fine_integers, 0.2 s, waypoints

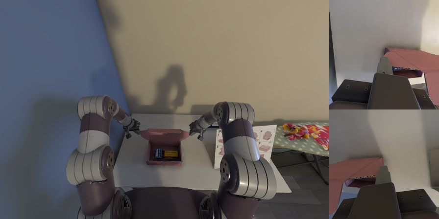R 501 -178 965, 18 27 -94, 5 -96 -27, 0. L 505 197 967, 17 -28 -95, -5 -96 27, 0. Base. Camera 27 1 1650, 72 1 -69, 2 -100 0
50134,-17771,96549,-28516,-304,-2678,0,50519,19662,96740,28522,-421,2611,0,0,0,0

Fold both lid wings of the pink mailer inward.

48635,-17400,96462,-28457,-320,-2650,0,49034,19348,96552,28463,-436,2566,0,11,-1,1
